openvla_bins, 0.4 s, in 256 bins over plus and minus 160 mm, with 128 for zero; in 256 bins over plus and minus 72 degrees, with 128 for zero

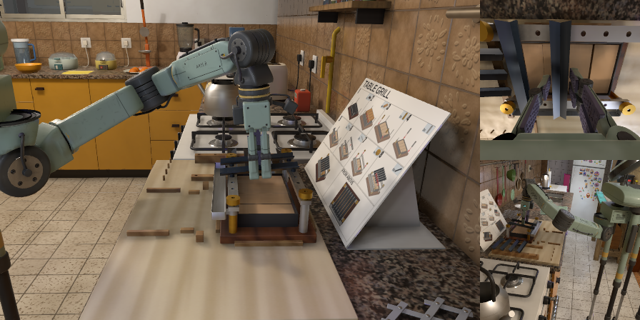R 41 14 839, 8 94 34, 4 34 -94, 33. Base. Camera 401, 1 -94 -34

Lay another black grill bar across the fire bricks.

127 107 125 128 125 127 70 128 128 128
